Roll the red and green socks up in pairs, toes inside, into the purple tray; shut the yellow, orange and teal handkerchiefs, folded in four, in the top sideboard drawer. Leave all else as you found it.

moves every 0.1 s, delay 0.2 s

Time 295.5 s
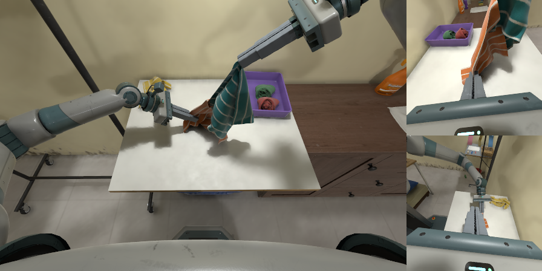C556 R518564346423564502504501600002e632569312 L491642368578561514517500401002e369595309 E500556

hold
hold
hold
hold
R500500499 L496496498500500501540
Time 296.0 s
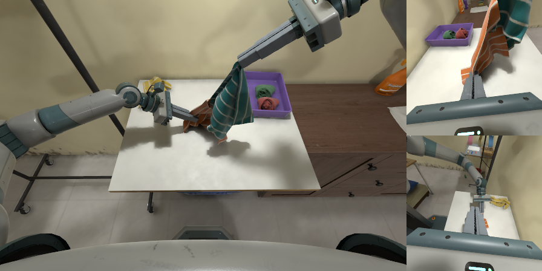C556 R518564346423564502504501600002e632569312 L491642368578561514517500401002e369595309 E500556

R499500499 L492493497500500501540
R499501499 L486487497500500501540
R498501499501500499500 L483483497500500500514
R498501500 L482479497
R498501500 L483477496
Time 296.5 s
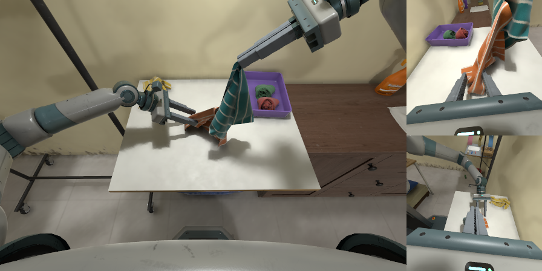C556 R518564346423564503504500600002e632569312 L487638367578562514517500401048e366592307 E500556

R498502500 L488474495500500498500
L494473493501500496500
R499502499 L499472491501500493500
R499502500 L501471489501500491503
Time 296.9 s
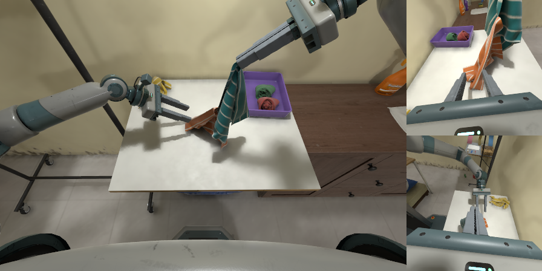C556 R518565347423564503504500600002e632569313 L482630366579560514517500401048e361588305 E500556

R498502500 L502472486501500491500
R498502500 L502473485502500491495e490498489
L503474483502501491500e490497489
R499501500 L503475482502500491500e491499488
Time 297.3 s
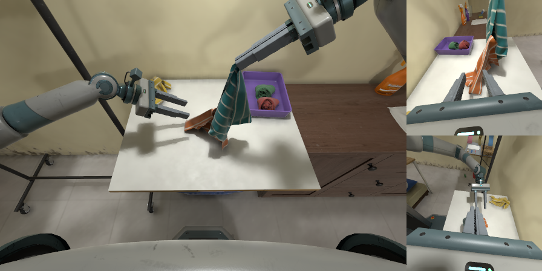C556 R517566347423564503504500600002e632570313 L483621363584552515517500402051e358588301 E500556

R499501500 L505475481501500492500
R498502500 L505476480501500492500
R498502499 L506477480501501492500
R498502499 L506479480501501492503
